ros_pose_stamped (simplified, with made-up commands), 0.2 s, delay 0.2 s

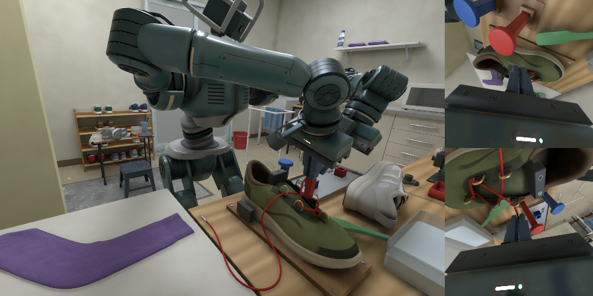R 492 -46 944, -21 43 -88, -97 1 24, 5. L 493 -17 950, -23 -43 -87, 97 0 -25, 5. Base. Camera 722 -453 1129, -77 55 -31, 57 82 5
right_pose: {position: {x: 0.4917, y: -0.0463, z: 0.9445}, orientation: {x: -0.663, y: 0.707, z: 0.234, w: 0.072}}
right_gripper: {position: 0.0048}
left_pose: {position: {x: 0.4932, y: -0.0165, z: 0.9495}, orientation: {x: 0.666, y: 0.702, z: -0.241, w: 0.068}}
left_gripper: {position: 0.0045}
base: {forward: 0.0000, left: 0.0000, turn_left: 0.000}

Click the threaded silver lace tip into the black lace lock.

right_pose: {position: {x: 0.4921, y: -0.0463, z: 0.9446}, orientation: {x: -0.663, y: 0.708, z: 0.234, w: 0.072}}
right_gripper: {position: 0.0000}
left_pose: {position: {x: 0.4932, y: -0.0165, z: 0.9495}, orientation: {x: 0.666, y: 0.702, z: -0.242, w: 0.067}}
left_gripper: {position: 0.0195}
base: {forward: -0.0001, left: 0.0000, turn_left: 0.000}
